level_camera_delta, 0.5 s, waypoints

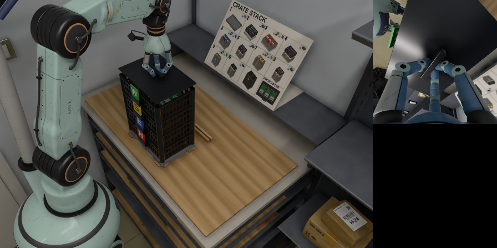R -103 728 974, -3 100 -4, 75 5 66, 8, tips 0 -19 147, 4 5 146, -9 5 144. Base. Camera 1091, 0 71 70, 100 0 0

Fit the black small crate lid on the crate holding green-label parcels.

R498513499500500500493t500516493i494484492m503495498 B500500500
